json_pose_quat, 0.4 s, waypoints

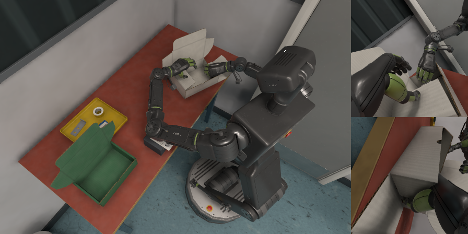R 527 -200 902, 76 -11 -64, 13 99 -1, 0, tips 16 39 124, 20 52 125, 4 51 126, -13 51 122, -27 50 110. L 515 -34 1017, -4 -65 -76, 3 76 -65, 57, tips 16 -12 125, 20 -84 125, 4 -85 126, -13 -85 122, -28 -87 109. Base. Camera -99 580 1969, 39 -33 -86, -61 -79 3
{"right": {"position": [0.527, -0.200, 0.902], "rotation": [0.422, 0.057, 0.904, -0.032], "gripper": 0.000, "thumb": [0.016, 0.039, 0.124], "index": [0.020, 0.052, 0.125], "middle": [0.004, 0.051, 0.126], "ring": [-0.013, 0.051, 0.122], "little": [-0.027, 0.050, 0.110]}, "left": {"position": [0.515, -0.034, 1.017], "rotation": [0.013, -0.019, -0.938, 0.347], "gripper": 0.057, "thumb": [0.016, -0.012, 0.125], "index": [0.020, -0.084, 0.125], "middle": [0.004, -0.085, 0.126], "ring": [-0.013, -0.085, 0.122], "little": [-0.028, -0.087, 0.109]}, "base": [0.000, 0.000, 0.000]}

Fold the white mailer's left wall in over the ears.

{"right": {"position": [0.529, -0.203, 0.893], "rotation": [0.432, 0.054, 0.900, -0.029], "thumb": [0.018, 0.060, 0.115], "index": [0.020, 0.040, 0.120], "middle": [0.005, 0.044, 0.123], "ring": [-0.012, 0.048, 0.120], "little": [-0.027, 0.049, 0.109]}, "left": {"position": [0.520, 0.019, 1.061], "rotation": [0.013, -0.019, -0.934, 0.357], "gripper": 0.060, "thumb": [0.016, -0.009, 0.125], "index": [0.020, -0.085, 0.125], "middle": [0.004, -0.084, 0.125]}}
